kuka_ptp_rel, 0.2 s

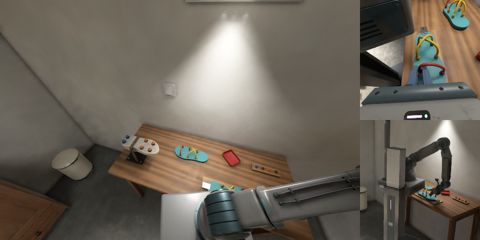R joints 90 51 4 127 20 49 5, 141 -212 73, 26 70 -67, 94 -35 -1, 12. Torso joints 590. Base. Camera 5 144 825, 72 -5 -70, -7 -100 0

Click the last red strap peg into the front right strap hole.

PTP_REL {A1 0.29, A2 0.06, A3 -0.31, A4 0.10, A5 -0.29, A6 0.83, A7 -0.13}
GRIP(0.0)
